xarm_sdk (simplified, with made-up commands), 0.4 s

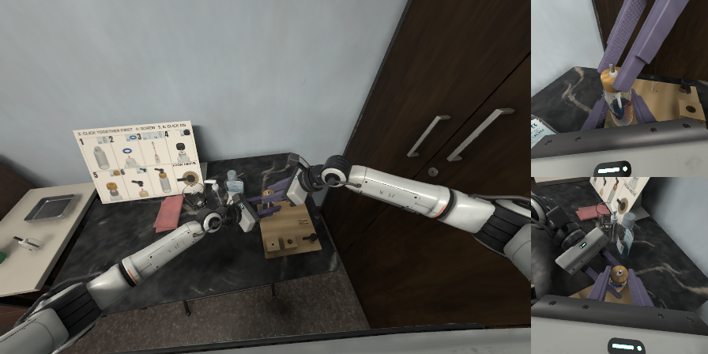R 516 -42 852, 33 59 -74, 87 -49 0, 39. L 527 -59 776, 47 -77 -43, -85 -52 1, 47. Base. Head -4 48. Camera 149 -5 1349, 67 -4 -74, -7 -100 0
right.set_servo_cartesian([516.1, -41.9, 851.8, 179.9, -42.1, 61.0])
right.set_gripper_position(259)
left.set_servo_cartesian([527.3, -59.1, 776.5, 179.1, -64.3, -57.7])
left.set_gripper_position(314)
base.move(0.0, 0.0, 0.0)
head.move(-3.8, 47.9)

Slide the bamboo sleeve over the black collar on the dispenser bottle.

right.set_servo_cartesian([516.0, -42.2, 851.0, 179.8, -42.0, 61.0])
right.set_gripper_position(358)
left.set_servo_cartesian([527.3, -59.0, 775.2, 179.9, -64.2, -58.4])
left.set_gripper_position(270)
head.move(-3.8, 47.8)
